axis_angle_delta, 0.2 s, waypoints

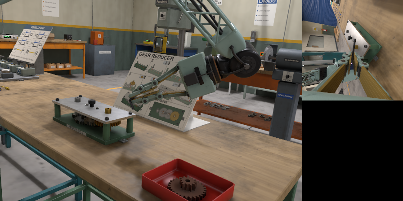R 654 -295 154, -43 79 -43, 20 -38 -90, 6. Base. Camera 37 -883 356, 74 63 -24, 66 -75 7

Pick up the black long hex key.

position: 2.5 1.4 -0.1; rotation: 0.56 0.14 -0.81 27.2; gripper: 0.0
base: 0.0 0.0 0.0
